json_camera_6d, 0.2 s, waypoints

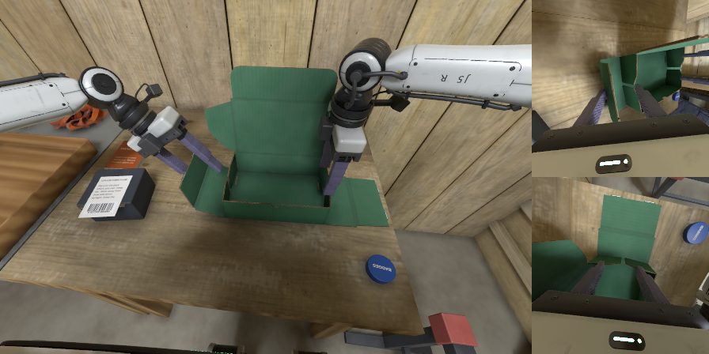R 149 -2 524, 0 64 77, -7 77 -64, 75. L -151 -13 546, 57 56 60, 82 -32 -47, 70. Base. Camera 481, 0 -65 -76
{"right": {"position": [0.149, -0.002, 0.524], "rotation": [0.998, 0.053, -0.045, -0.070, 0.769, -0.635], "gripper": 0.075}, "left": {"position": [-0.151, -0.013, 0.546], "rotation": [0.075, -0.761, 0.644, 0.820, -0.321, -0.474], "gripper": 0.070}, "base": [0.000, 0.000, 0.000]}

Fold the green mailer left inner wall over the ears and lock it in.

{"right": {"position": [0.150, 0.009, 0.532], "rotation": [0.998, 0.051, -0.045, -0.068, 0.759, -0.648], "gripper": 0.076}, "left": {"position": [-0.116, -0.008, 0.541], "rotation": [0.078, -0.759, 0.647, 0.817, -0.323, -0.478], "gripper": 0.066}, "base": [0.000, 0.000, 0.000]}
